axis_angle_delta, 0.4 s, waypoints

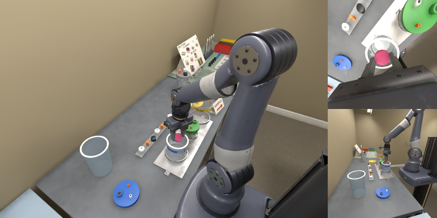R 301 -128 1037, 0 0 -100, -50 -87 0, 42. Base. Camera 90 377 1636, 39 -67 -63, -86 -51 2

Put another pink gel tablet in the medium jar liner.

position: -0.1 0.1 -6.9; gripper: 4.0
base: 0.0 0.0 0.0
